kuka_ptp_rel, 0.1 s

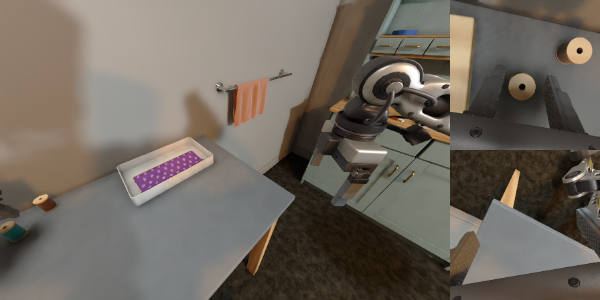R joints 83 70 -63 127 -80 107 -19, 330 -275 162, 0 0 -100, -97 23 0, 108. L joints 76 97 -83 113 -111 67 54, 387 509 68, 36 23 -91, 54 -84 0, 43. Torso joints 334. Base. Camera 126 -12 422, 79 -11 -60, -14 -99 0

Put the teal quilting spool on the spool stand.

L: PTP_REL {A1 -0.11, A2 -0.03, A3 -0.10, A4 -0.02, A5 -0.11, A6 -0.18, A7 0.09}
